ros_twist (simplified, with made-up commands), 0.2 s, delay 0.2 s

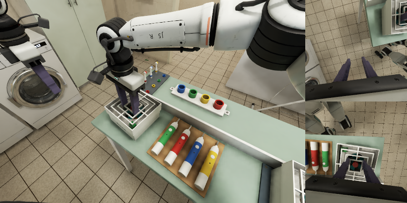R 443 110 946, 0 0 -100, 60 80 0, 51. L 475 400 1004, 0 0 -100, -59 -81 0, 45. Base. Camera 148 5 1322, 66 4 -75, 7 -100 0

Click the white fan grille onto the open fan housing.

right_twist: {linear: {x: 0.001, y: 0.001, z: -0.011}, angular: {x: 0.00, y: 0.01, z: 0.00}}
right_gripper: {position: 0.066}
left_twist: {linear: {x: 0.000, y: 0.000, z: 0.000}, angular: {x: 0.00, y: 0.00, z: 0.00}}
left_gripper: {position: 0.045}
cmd_vel: {linear: {x: 0.000, y: 0.000}, angular: {z: 0.00}}
